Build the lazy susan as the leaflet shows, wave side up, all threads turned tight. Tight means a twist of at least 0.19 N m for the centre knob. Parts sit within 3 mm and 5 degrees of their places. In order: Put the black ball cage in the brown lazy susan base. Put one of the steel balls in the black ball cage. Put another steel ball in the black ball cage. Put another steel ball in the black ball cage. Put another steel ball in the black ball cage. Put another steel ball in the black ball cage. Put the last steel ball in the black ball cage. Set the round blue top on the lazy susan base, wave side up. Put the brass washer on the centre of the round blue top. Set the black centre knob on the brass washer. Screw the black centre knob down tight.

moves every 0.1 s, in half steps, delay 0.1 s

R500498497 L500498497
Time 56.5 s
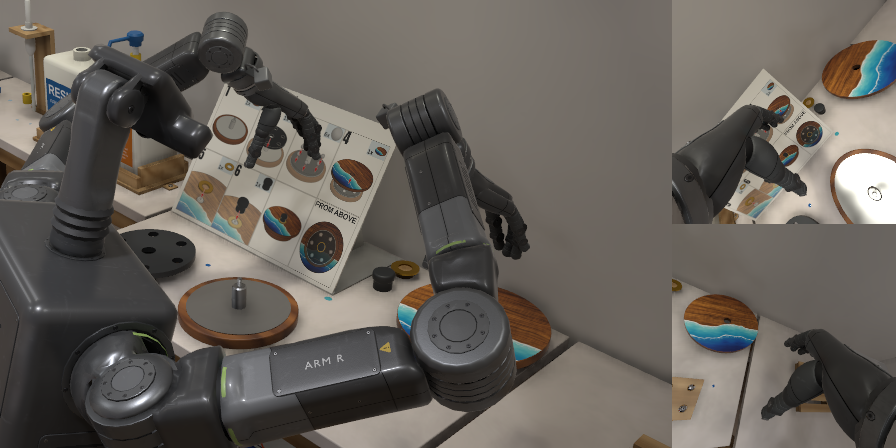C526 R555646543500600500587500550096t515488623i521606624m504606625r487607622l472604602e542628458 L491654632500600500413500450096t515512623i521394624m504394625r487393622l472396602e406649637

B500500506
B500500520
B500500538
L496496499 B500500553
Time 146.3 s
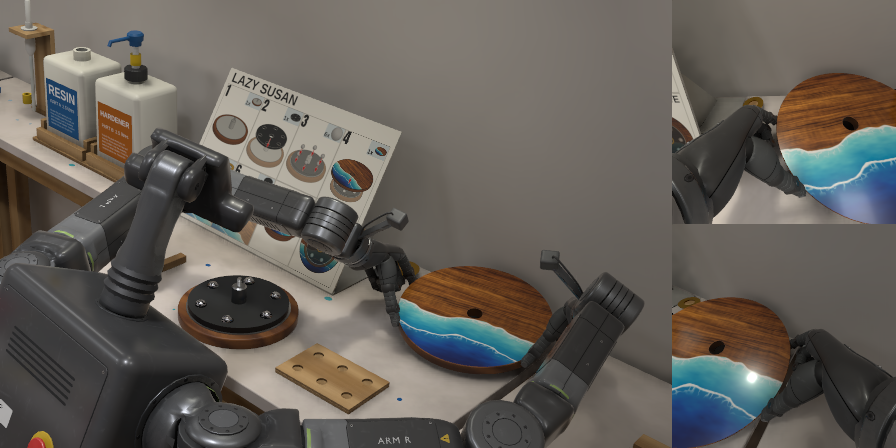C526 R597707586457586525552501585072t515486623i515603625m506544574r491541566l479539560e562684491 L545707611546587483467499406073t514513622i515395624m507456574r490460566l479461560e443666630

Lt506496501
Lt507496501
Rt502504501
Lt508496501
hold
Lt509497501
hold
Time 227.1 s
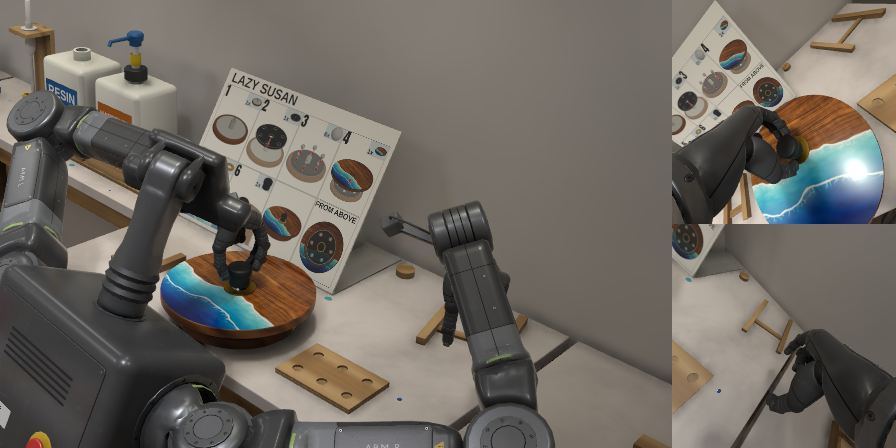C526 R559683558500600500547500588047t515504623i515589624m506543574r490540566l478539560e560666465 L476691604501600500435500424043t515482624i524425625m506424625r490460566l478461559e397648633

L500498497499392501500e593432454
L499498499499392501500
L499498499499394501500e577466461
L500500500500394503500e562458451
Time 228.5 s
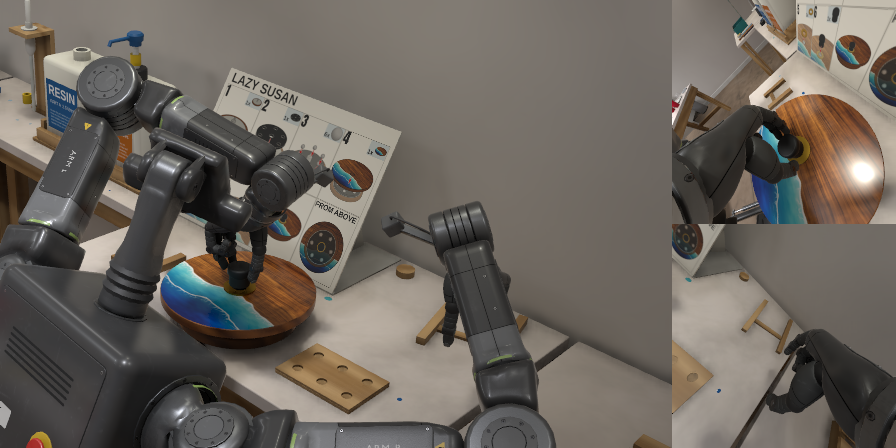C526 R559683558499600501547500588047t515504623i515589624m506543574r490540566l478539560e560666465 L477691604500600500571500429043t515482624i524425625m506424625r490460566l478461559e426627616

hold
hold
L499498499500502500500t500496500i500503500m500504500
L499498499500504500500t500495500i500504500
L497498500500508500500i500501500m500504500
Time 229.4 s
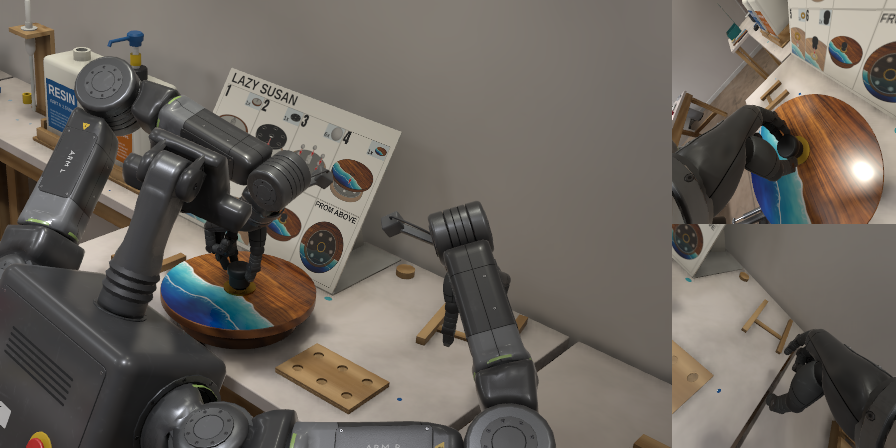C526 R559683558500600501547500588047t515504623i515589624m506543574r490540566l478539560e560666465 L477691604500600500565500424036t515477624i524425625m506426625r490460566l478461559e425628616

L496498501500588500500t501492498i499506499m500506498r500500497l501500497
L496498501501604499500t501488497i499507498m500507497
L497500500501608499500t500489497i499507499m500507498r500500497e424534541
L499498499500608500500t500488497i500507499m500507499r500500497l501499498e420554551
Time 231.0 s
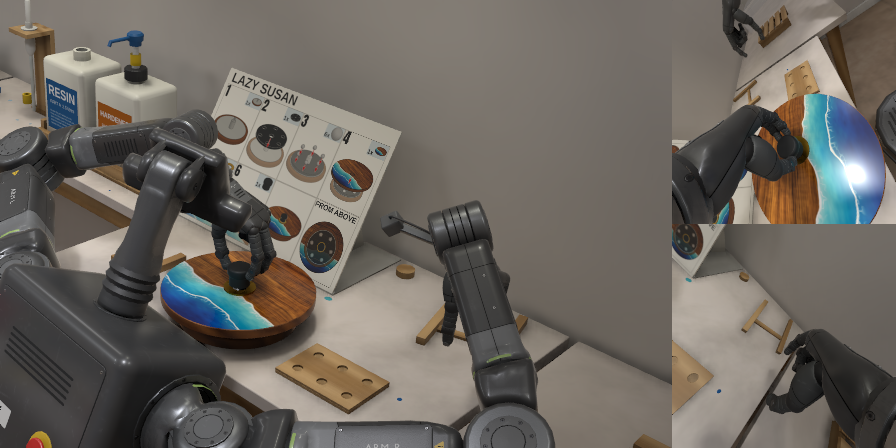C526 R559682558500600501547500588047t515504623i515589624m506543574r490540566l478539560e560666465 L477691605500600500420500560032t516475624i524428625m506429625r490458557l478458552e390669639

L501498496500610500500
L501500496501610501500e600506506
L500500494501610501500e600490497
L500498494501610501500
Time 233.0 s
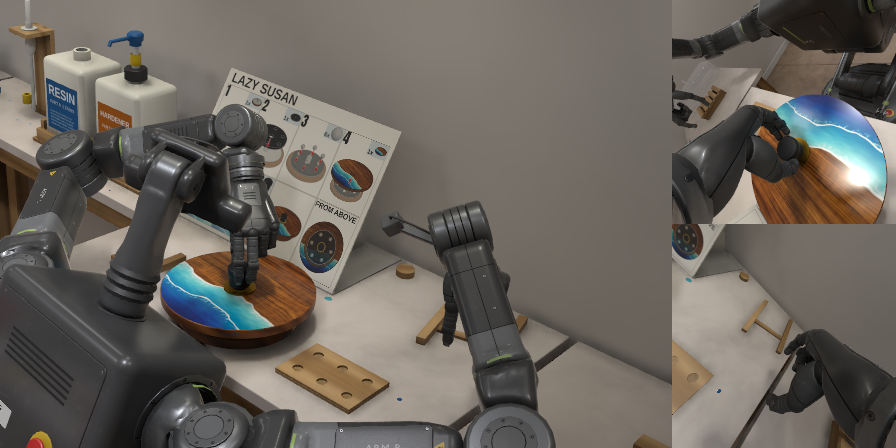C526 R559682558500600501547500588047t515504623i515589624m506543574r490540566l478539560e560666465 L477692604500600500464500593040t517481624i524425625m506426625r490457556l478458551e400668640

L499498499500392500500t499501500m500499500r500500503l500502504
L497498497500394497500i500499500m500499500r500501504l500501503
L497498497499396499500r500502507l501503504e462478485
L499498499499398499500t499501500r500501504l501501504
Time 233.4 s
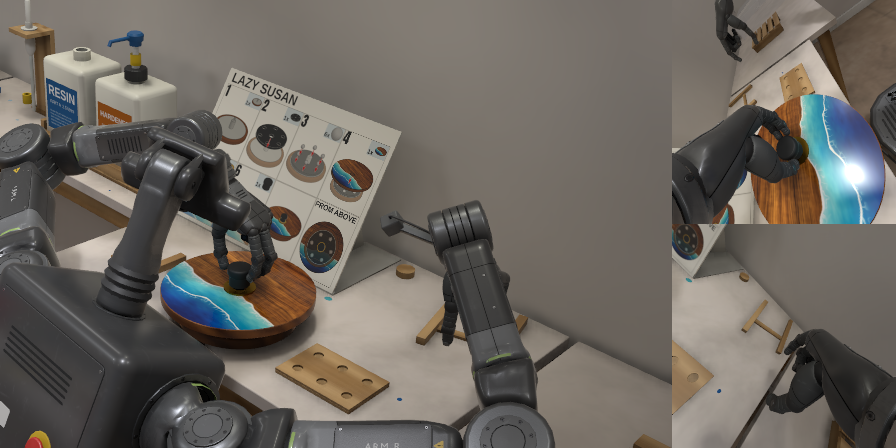C526 R559682558500600501547500588047t515504623i515589624m506543574r490540566l478539560e560666465 L477692604500600500409500541041t516481624i524425625m506425625r490457558l478460554e384666637

L500496497500396500500r500500503l501501504
L499496496500396500500r500500502e530446493
L500496497500396500500r500500502l500500502
L500498497500394500500
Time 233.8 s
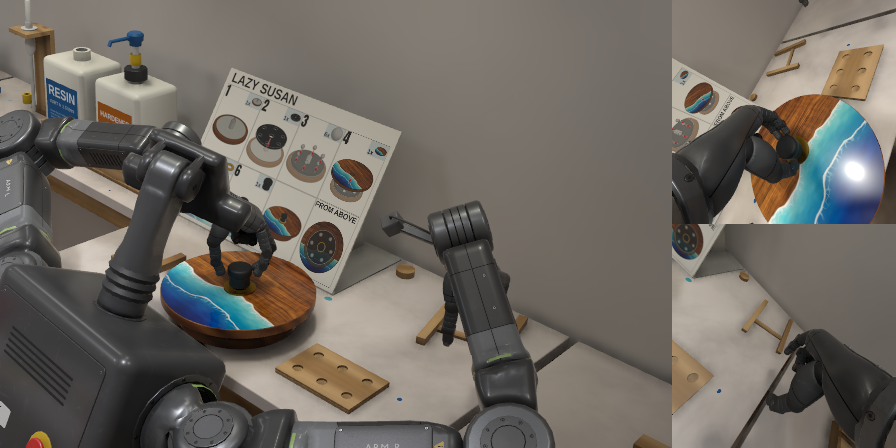C526 R559682558500600501547500588047t515504623i515589624m506543574r490540566l478539560e560666465 L476692604500600500408500461042t515482624i524424625m506425625r490458564l479461558e387654634

L500498497500392500500r500501501e602442487
L500498497500392500500r500501501
L500498497499390501500e603432463
L500498497499390501500r500501501
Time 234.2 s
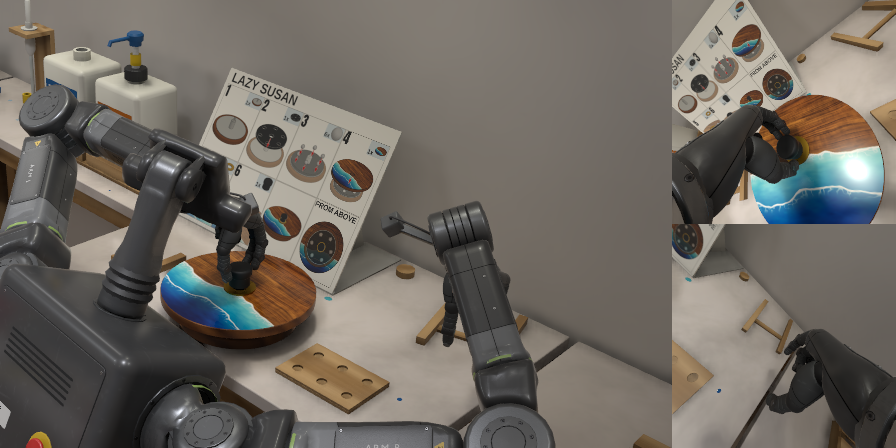C526 R559683558500600500547500588047t515504623i515589624m506543574r490540566l478539560e560666465 L477692604501600500451500413042t515482624i524424625m506425625r490459565l478461559e402645632

L500498497499392501500e587450456
L499500499499392501500e576460457
L500498500501394501500e560452447
L499498499501396501500e547452446
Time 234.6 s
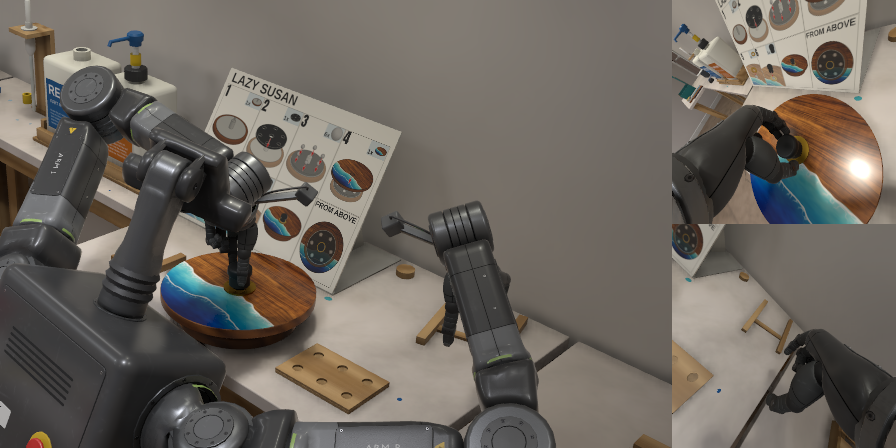C526 R559683558500600501547500588047t515504623i515589624m506543574r490540566l478539560e560666465 L477692604500600499536499407042t515482624i524424625m506425625r490460566l479461559e422631620

L499496499500428500500e528468460
L497498500499468499500
hold
hold
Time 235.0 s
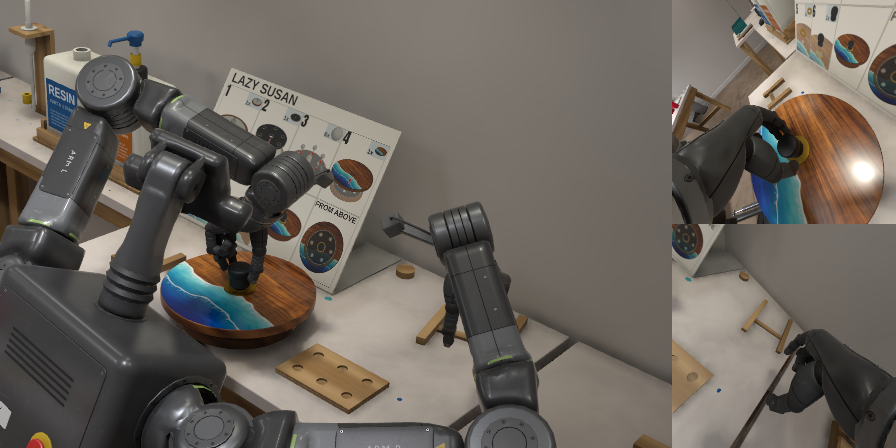C526 R559683558499600501547500588047t515504623i515589624m506543574r490540566l478539560e560666465 L477692604500600500571500429042t515482624i524424625m506425625r490460566l479461559e426627615

L499496499
Lt500496500i500504500m501504500
L499498499500504500500t500495500m501505500
L497500500500506500500
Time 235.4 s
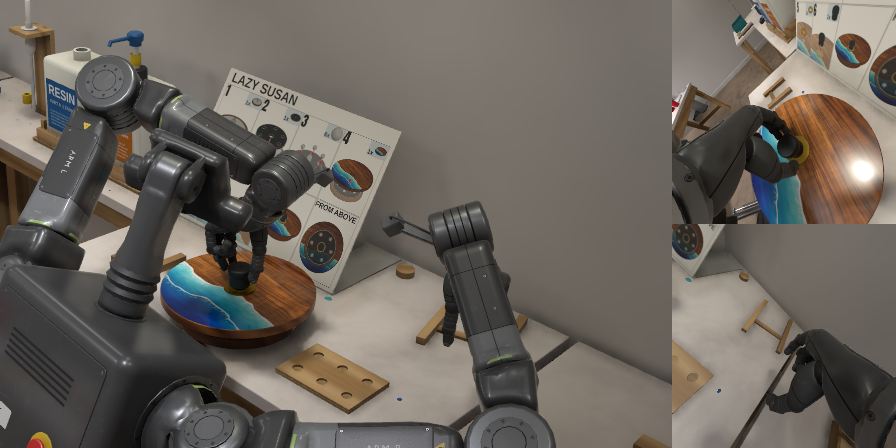C526 R559682558500600501547500588047t515504623i515589624m506543574r490540566l478539560e560666465 L477691604500600500571500429039t515481624i524425625m506426625r490460566l479461559e425627615

L497500500500508500500t499496500i500498500m500499500
L499498499500512500500t499496500i500498500
L500498500500518500500t500497499i500502500m500503499
L497498500501534499500t501492498i499506499m500507498r500500497l500499498
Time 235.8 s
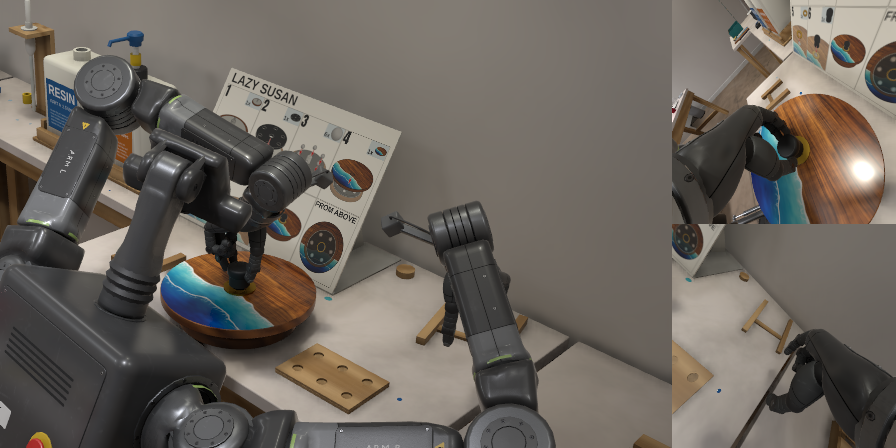C526 R559683558499600501547500588047t515504623i515589624m506543574r490540566l478539560e560666465 L477691604500600500565500424035t515476624i524425625m506426625r490460566l479461559e425627616

L497498500501566499500t501488497i499508499m500509498l501500497
L497498500499594499500r500500497l501499497e447514529
L497498500500606500500i500507499r500500497l501499498
L497498500501608499500r500500497l501499498
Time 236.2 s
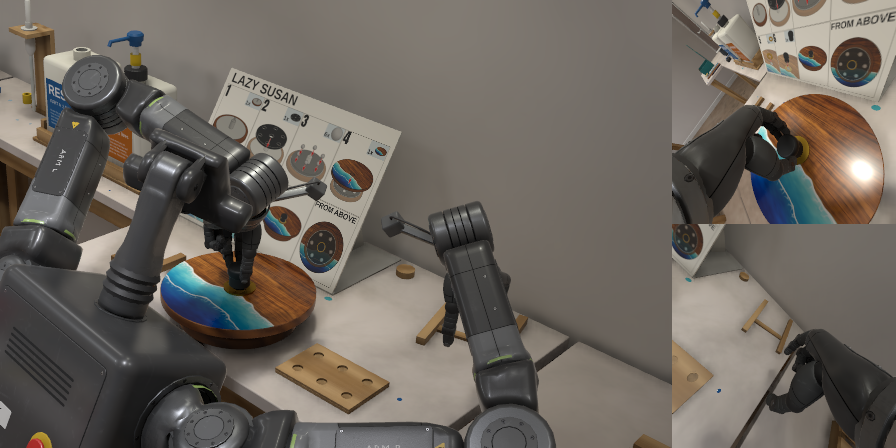C526 R559682558499600501547500588047t515504623i515589624m506543574r490540566l478539560e560666465 L477691604500600500529500404032t515475624i523427625m506428625r490460563l479461557e418628619

L499500499500608500500l500500498e420570559
L499498499500608500500t501488497i499506499r500500497l500500498e419592563
L499498499500608500500e419602555
L499498499500610500500r500499497l500499498
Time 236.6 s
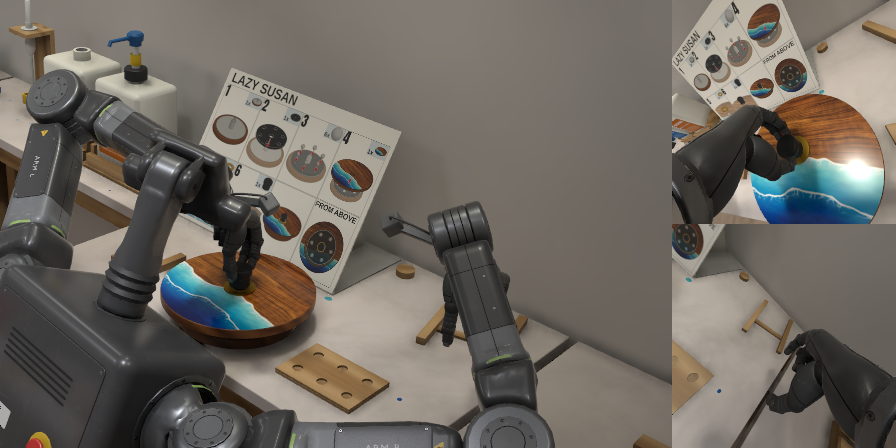C526 R559683558499600501547500588047t515504623i515589624m506543574r490540566l478539560e560666465 L476691604500600500446500416032t515475624i524428625m506428625r490460560l479460554e398646632

L499500499500608500500
L499498499500606500500
L500498497500606500500r499499499l500499498e451556508
L501498499499604499500
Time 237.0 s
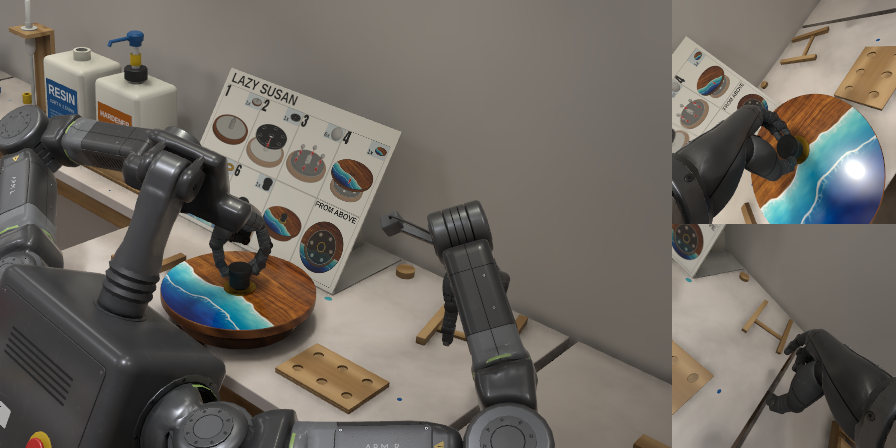C526 R559682558500600501547500588047t515504623i515589624m506543574r490540566l478539560e560666465 L476692604499600500405499469032t514475624i524428625m506428625r490459557l479459552e386659635

L500498497499604499500
L500500497501602499500r500498499
L500500497501604499500e545518514
L500498497500608500500
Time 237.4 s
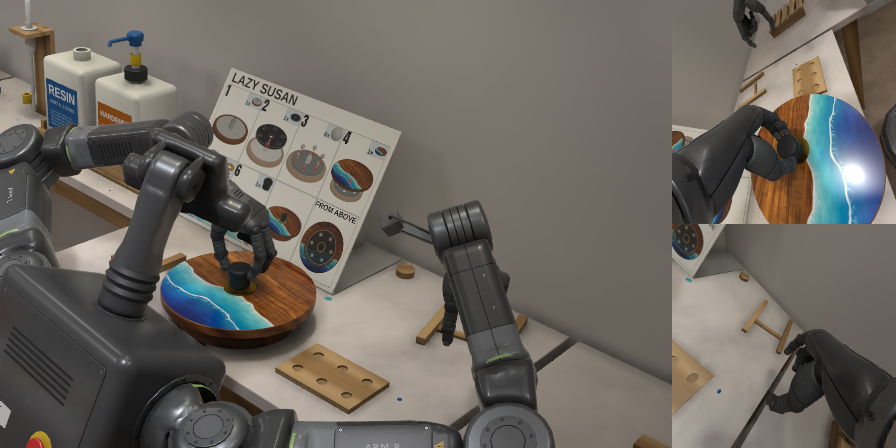C526 R559682558500600501547500588047t515504623i515589624m506543574r490540566l478539560e560666465 L477692605500600500409500541032t515476624i524428625m506429625r490458557l478458551e385667637

L501498496501610501500
L501500496501610501500e593508510
L499500496501610501500
L499498496501608501500e599494496
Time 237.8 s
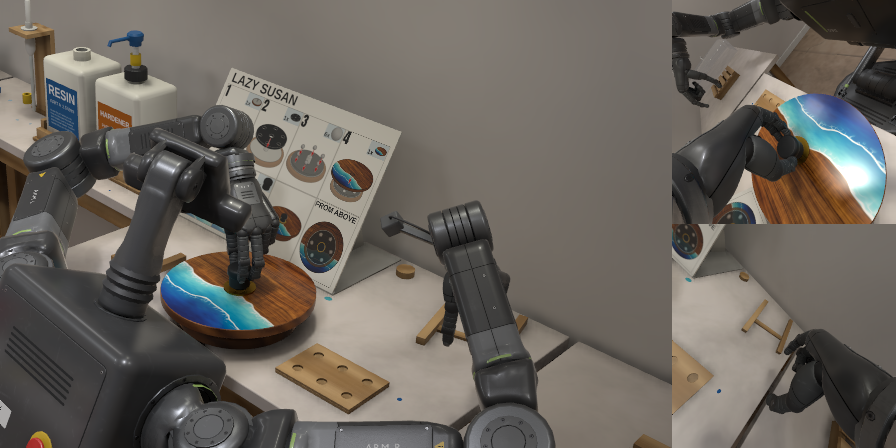C526 R559682558500600500547500588047t515504623i515589624m506543574r490540566l478539560e560666465 L477692605500600500463500593032t516476624i524428625m506429625r490457556l478458551e400669640

L499500496501608501500e600490489
L499498496501600501500
L499498496501564501500
hold
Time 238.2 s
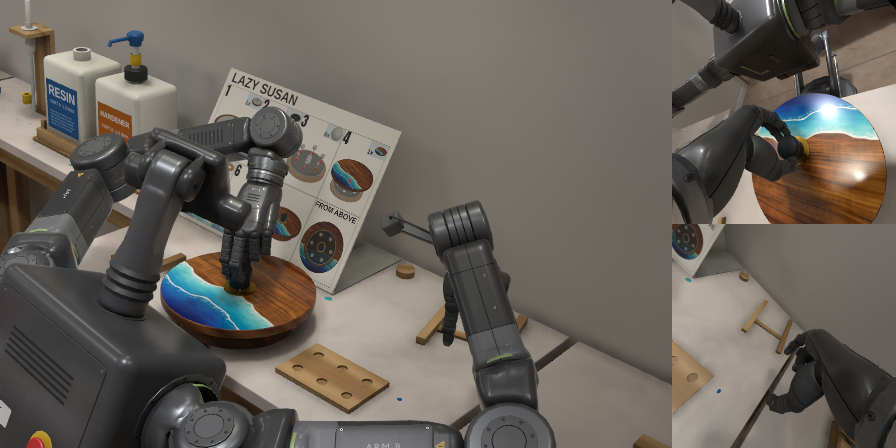C526 R559682558500600501547500588047t515504623i515589624m506543574r490540566l478539560e560666465 L477692604501600499541501591032t516476624i524429625m506430625r490457556l478458551e421668638

hold
Lt498486497i499504499
Lt498487497
L496498499503498500500t499494499i500502500m500502500
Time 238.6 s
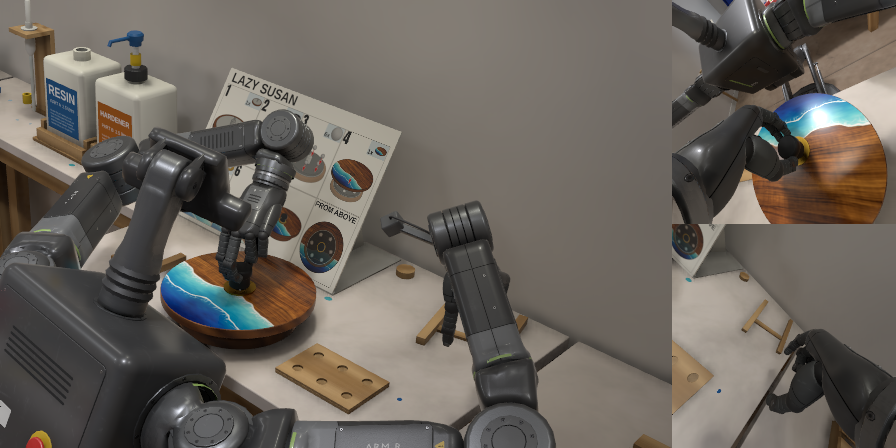C526 R559683558500600501547500588047t515504623i515589624m506543574r490540566l478539560e560666465 L477692604501600499545501589032t517476624i524429625m506430625r490457556l478458551e421668638

L496498499503494500500t501500500i501500500m500499500
L499498499501484501500t500501500i500499500
L497500500501472501500t500501500i500498500m500498500
L497500500501448501500t500502500i499497500m500498500e453496508
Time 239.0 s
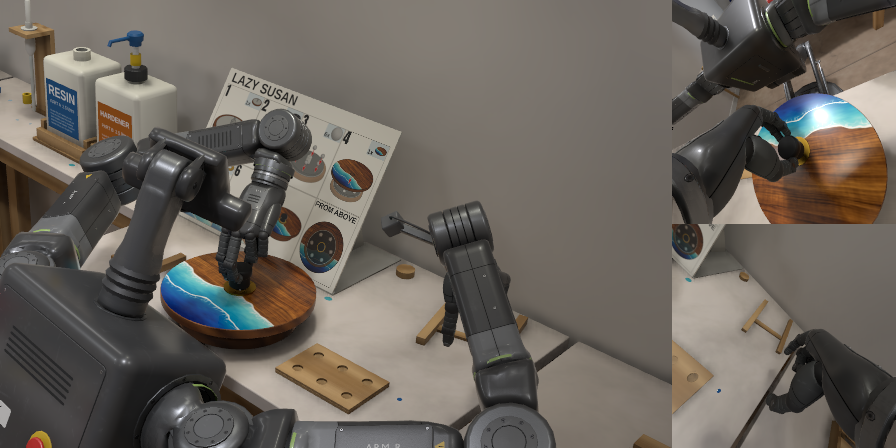C526 R559682558500600501547500588047t515504623i515589624m506543574r490540566l478539560e560666465 L477692604501600499541500591034t517478624i524428625m506429625r490457556l478458551e420669638

L496500501501418501500t501502500i500497500m500497500
L496496501500400500500t501502500i500499500
L494496500501392499500e400498503
L496496499501392499500t499501500m500498500r500502503l500501503
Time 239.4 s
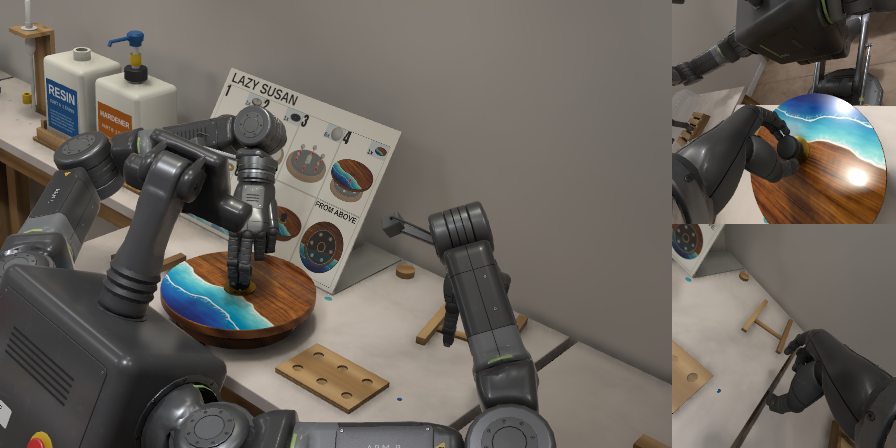C526 R559682558499600501547500588047t515504623i515589624m506543574r490540566l478539560e560666465 L477692604500600500481500598040t517481624i524425625m506426625r490457556l478458551e402668640

L499498499499390499500t499501500i500499500r500503504e409492490
L499498499499392499500r500501505l501502506
L496498499499392499500t499501500r500501503l500501504
L497498497500396500500l500500503e455476484
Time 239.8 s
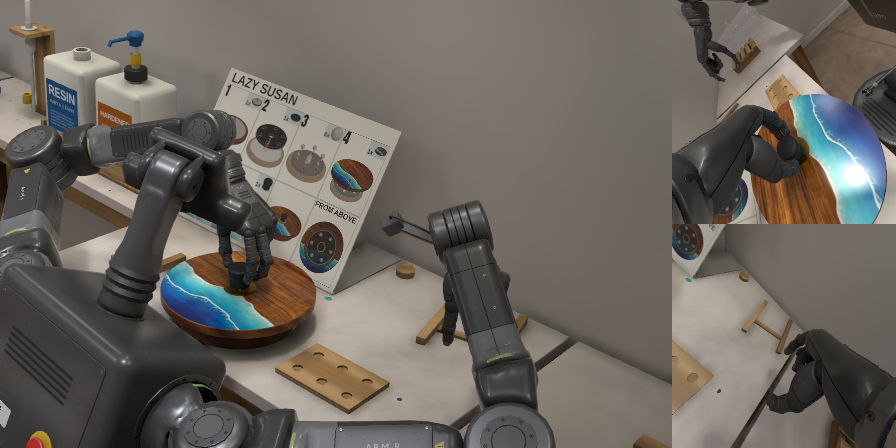C526 R559682558500600501547500588047t515504623i515589624m506543574r490540566l478539560e560666465 L477692604500600500423500564042t516482624i524425625m506425625r490459560l478459554e388666638

L499498499500396500500r500500502l500500502
L500496497500398500500r500500502
L499496496499398499500r500500502
L500496497500396500500r500500502l501500501e547442492
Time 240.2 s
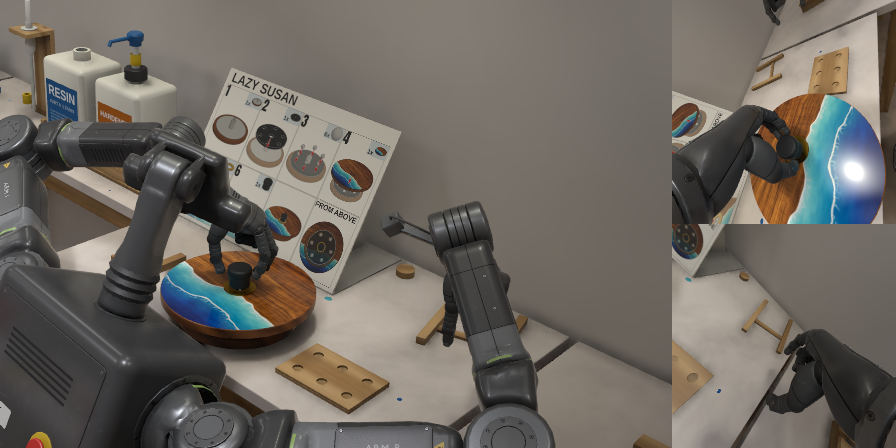C526 R559683558499600500547500588047t515504623i515589624m506543574r490540566l478539560e560666465 L477692604499600500400499495042t515482624i524424625m506425625r490459563l478460558e382661635

L500498497500394500500r500500502e575440492
L500498497500394500500r500500502
L500500497500392500500r500500502l500501501
L501498499500392500500
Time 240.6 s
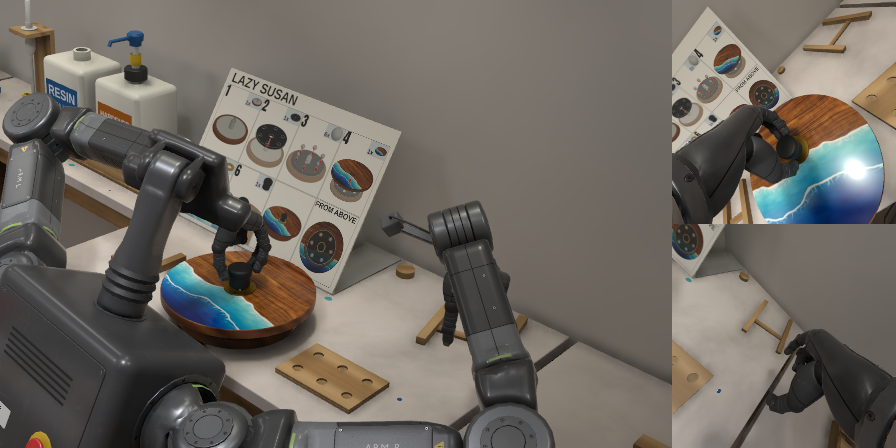C526 R559682558500600501547500588047t515504623i515589624m506543574r490540566l478539560e560666465 L477692604500600499430500429042t515482624i524424625m506425625r490460565l479460559e395649633

L500498497500394500500e596432456
L497498497499392501500
L499496499499392501500e581458457
L499500499499392501500e572464455
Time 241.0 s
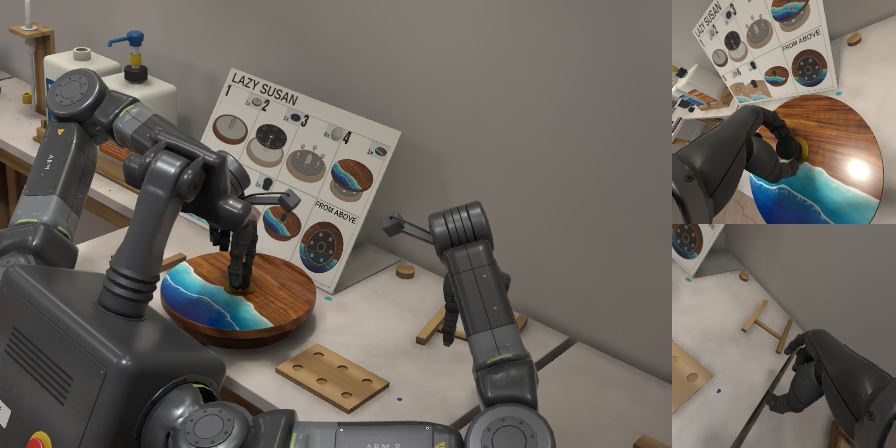C526 R559682558500600501547500588047t515504623i515589624m506543574r490540566l478539560e560666465 L477692604501600500499500400042t515482624i524424625m506425625r490460566l479461559e414636626

L500498500501394501500e553454446
L499496499500412500500e538464456
L499496499500452500500
hold
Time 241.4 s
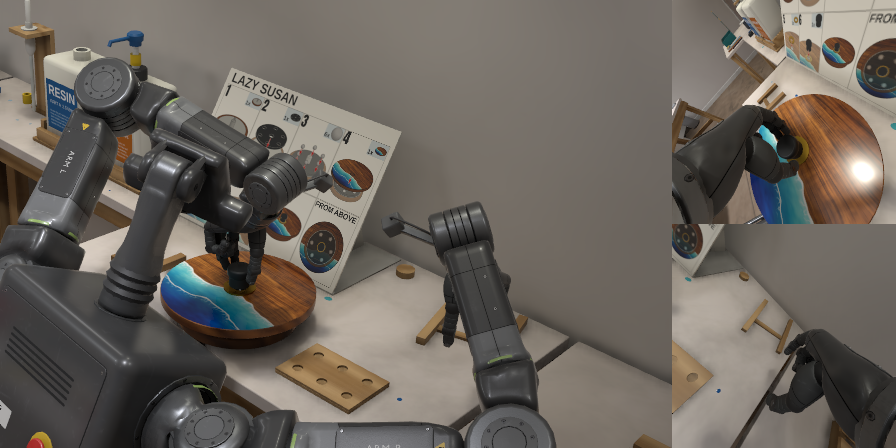C526 R559683558499600501547500588047t515504623i515589624m506543574r490540566l478539560e560666465 L477692604500600500566500425042t515482624i524424625m506425625r490460566l479461559e425628616

hold
hold
L499498499500504500500t500498500i500502500m500502500
Lt500495500i500504500m500505500
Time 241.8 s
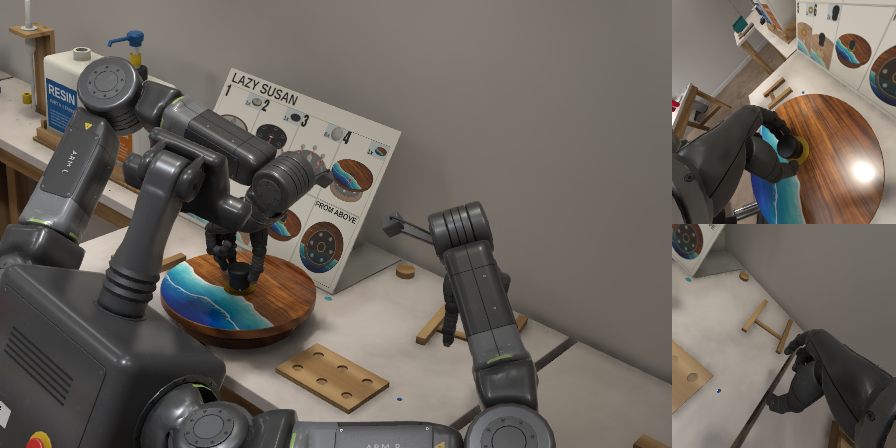C526 R559683558500600501547500588047t515504623i515589624m506543574r490540566l478539560e560666465 L477692604500600500571500430042t515482624i524424625m506425625r490460566l479461559e426627616

L497498500499506499500
L497500500499510499500t499496500i500499500m500502500
L499500499501516499500t499496500m500499500
L499498499501528499500t499500500i500501500m500501500
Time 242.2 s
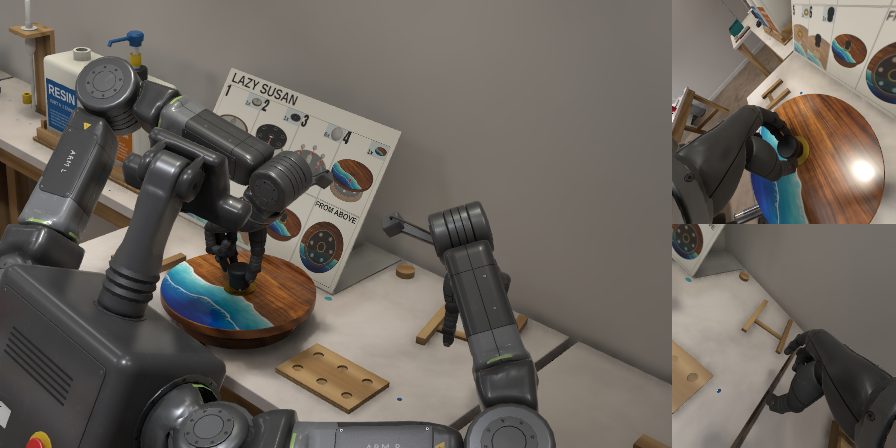C526 R559682558500600501547500588047t515504623i515589624m506543574r490540566l478539560e560666465 L477692604500600500568500426035t515478624i524426625m506428625r490460566l479461559e425627616

L499498501500558500500t500495499i500504500m500504499r500500499l500500499
L497498500500588500500t501494499i499505500m500506499r500500497l501500497e452512526
L497500500500602500500t501496499m500504499
L497498500500606500500t501495499m500505499r500500497
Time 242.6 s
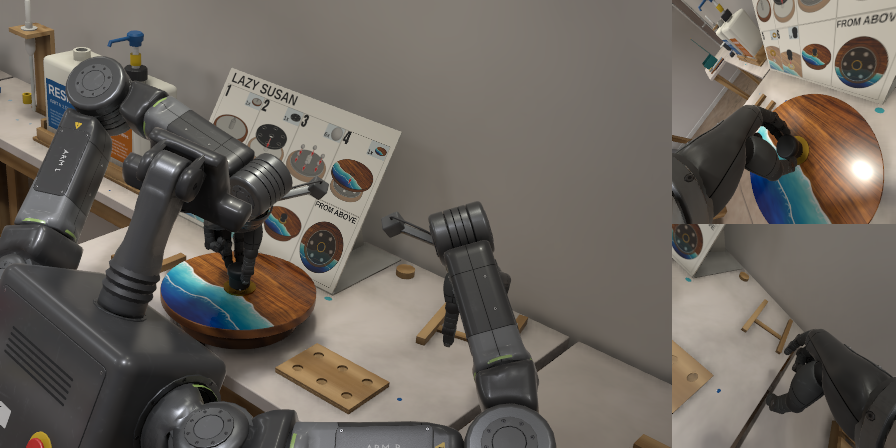C526 R559683558499600501547500588047t515504623i515589624m506543574r490540566l478539560e560666465 L477692604500600500534500406033t515476624i524427625m506428625r490460565l479461558e420629619

L499500499500608500500t500493498i500504499r500500497l501499497
L499498499500608500500e414576556
L499498499500610500500t500492498i500504499m500505498r500500497e416600558
L497498500500606500500t501491498i500505499m500506498r500500497l500500498
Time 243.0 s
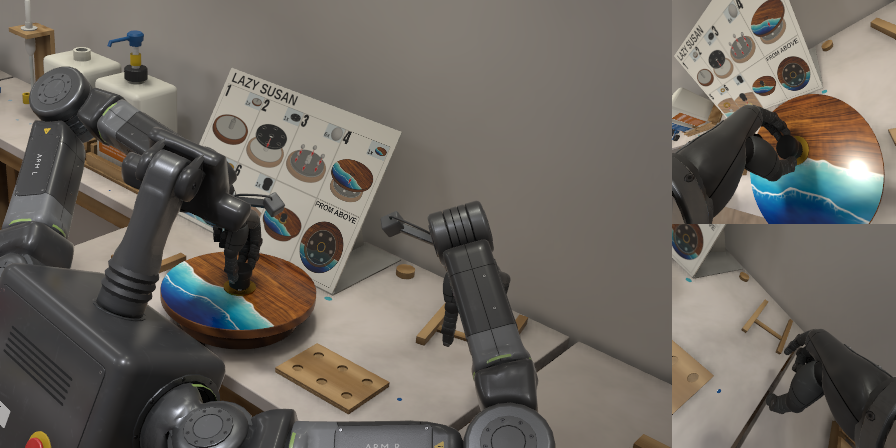C526 R559683558499600501547500588047t515504623i515589624m506543574r490540566l478539560e560666465 L477692604500600500459500409033t515476624i524427625m506428626r490460561l479460555e403639629

L497498500501606499500t501489498m500506498l500500498
L499498499501608499500r500499497l500500498
L500498500500608500500t501488498i499505500m500507499l500499498
L500498500500606500500i499505499
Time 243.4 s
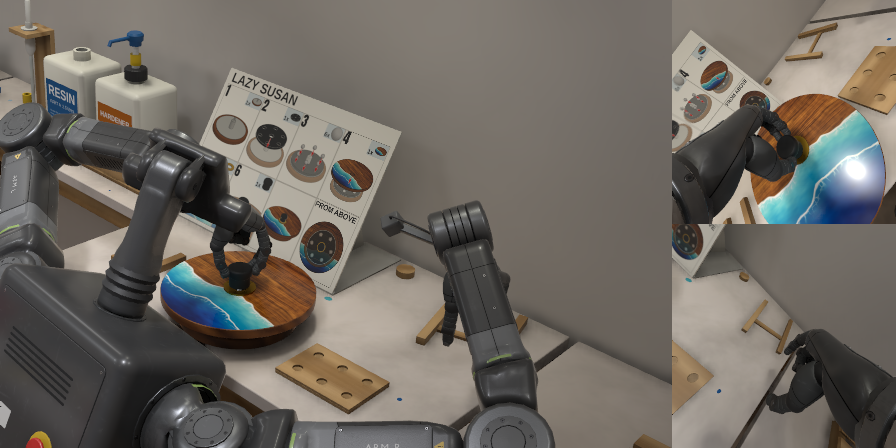C526 R559682558500600501547500588047t515504623i515589624m506543574r490540566l478539560e560666465 L476692604500600500407500462032t515476624i524428625m506429625r490460558l479460553e387658635

L500498500500604500500e490538510
L501500499500602500500m501506498r499499499l500499499
L501500499500604500500t500490498i500504499m501505498
L500500497501608499500t500489497e558518515
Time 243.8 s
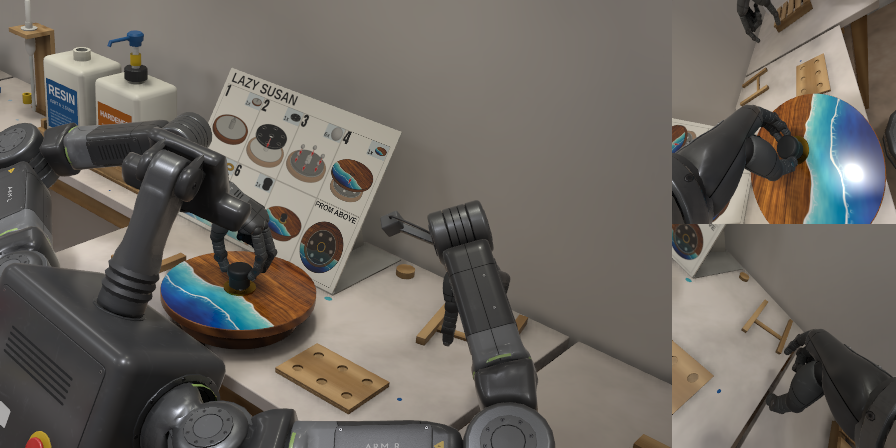C526 R559682558500600501547500588047t515504623i515589624m506543574r490540566l478539560e560666465 L477692605499600500406499535032t515476624i524429625m506429626r490459557l479459551e384666637

L500498497501610499500t500487497i499505499m500506498r500498499
L500498497500610500500t500486497
L500500497500608500500e598506506
L500498497500608500500e598492497
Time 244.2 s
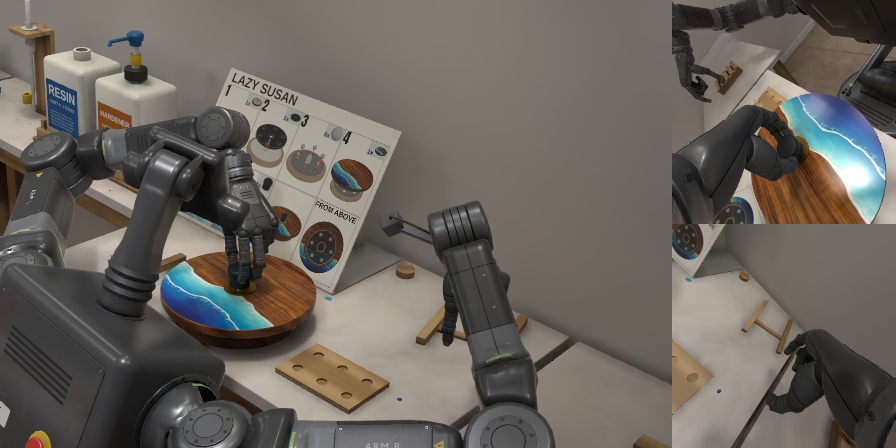C526 R559683558500600501547500588047t515504623i515589624m506543574r490540566l478539560e560666465 L477692605500600500457500590032t516476624i524428625m506429625r490457556l478458550e399670640

L500498497503608500500t499487497
L499498496503606500500e597492486
L499500496501576501500
L500498497501534501500
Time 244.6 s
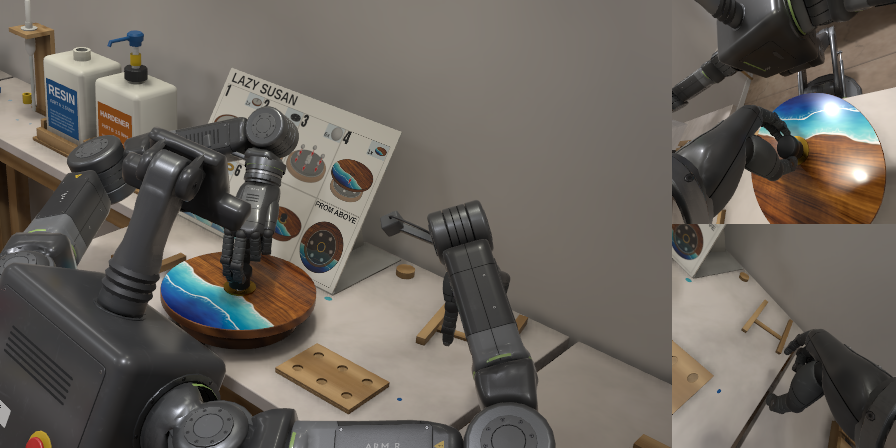C526 R559683558500600500547500588047t515504623i515589624m506543574r490540566l478539560e560666465 L477692605501600499538501592032t516476624i523429625m506430625r490457556l478458550e420669638

hold
hold
hold
L499498499504496501500t498492498i500503499m500504499
